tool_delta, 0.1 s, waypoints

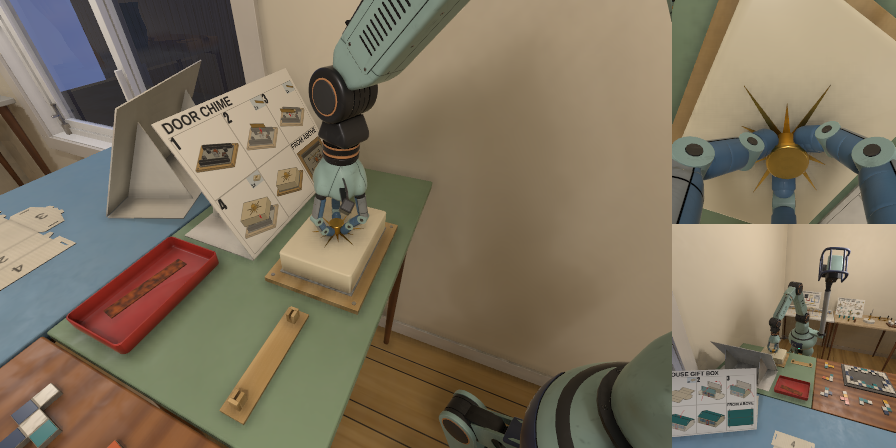R -3 380 459, -4 100 2, -91 -5 41, 18, tips 0 -13 144, 15 8 145, -18 10 145. Base. Camera 1255, -1 63 77, 100 2 0

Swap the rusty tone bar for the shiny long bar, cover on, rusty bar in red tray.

R501500499501501500493t500516491i478487486m524486486 B500500500
